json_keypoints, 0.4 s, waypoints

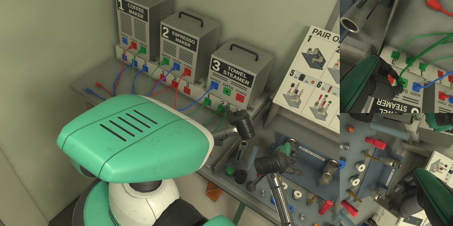R 521 -161 179, 62 -59 -51, 55 80 -26, 13, tips 15 27 124, 15 67 126, 6 43 74, -10 41 67, -22 40 59. L 554 169 170, 39 92 -9, -50 29 82, 3, tips 15 -35 125, 15 -60 126, 7 -45 62, -10 -43 56, -22 -42 51. Base. Camera -184 -304 983, 48 52 -71, 76 -64 4
{"right": {"points": [446.0, -90.4, 240.9, 511.5, -174.5, 183.5, 529.5, -148.3, 175.1], "thumb": [14.8, 27.2, 124.1], "index": [15.1, 66.8, 125.6], "middle": [6.2, 43.2, 73.7], "ring": [-10.1, 40.7, 66.5], "little": [-21.8, 39.5, 59.0]}, "left": {"points": [507.8, 58.9, 179.9, 548.8, 172.2, 178.8, 560.1, 165.7, 160.4], "thumb": [15.0, -34.8, 124.7], "index": [15.4, -60.0, 126.2], "middle": [6.8, -44.7, 62.5], "ring": [-10.2, -43.2, 56.0], "little": [-21.8, -41.8, 50.9]}, "base": [0.0, 0.0, 0.000]}

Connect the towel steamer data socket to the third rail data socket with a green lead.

{"right": {"points": [446.2, -90.4, 240.8, 511.6, -174.5, 183.3, 529.7, -148.3, 174.9], "thumb": [14.8, 27.3, 124.1], "index": [14.2, 66.4, 125.6], "middle": [6.1, 43.4, 73.5], "ring": [-10.3, 40.8, 65.7], "little": [-21.5, 39.7, 58.4]}, "left": {"points": [496.6, 113.1, 180.3, 550.1, 220.8, 185.4, 556.0, 217.0, 166.7], "thumb": [15.9, -44.6, 121.8], "index": [16.7, -49.8, 123.1], "middle": [6.8, -44.7, 62.4], "ring": [-10.4, -43.5, 55.8], "little": [-21.4, -41.8, 50.9]}, "base": [0.0, 0.1, 0.000]}
